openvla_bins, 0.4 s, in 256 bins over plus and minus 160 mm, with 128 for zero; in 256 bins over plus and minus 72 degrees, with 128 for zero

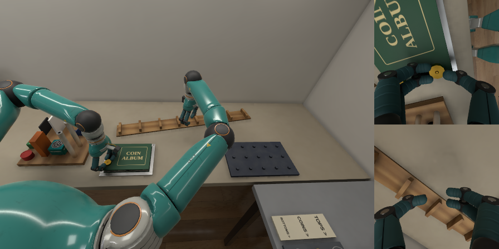R 11 -19 863, -6 72 69, -53 56 -64, 33, tips 0 -26 129, 12 24 131, -12 25 131. L -331 160 703, -6 73 68, -29 64 -71, 18, tips 0 19 129, 12 -18 131, -12 -13 130. Base. Camera 651, 6 -73 -68

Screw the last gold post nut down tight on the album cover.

128 128 128 128 128 128 66 128 128 128 128 128 128 128 128 128 128 128 128 128 128 128 46 128 140 133 128 114 134 128 121 131 128 128 128
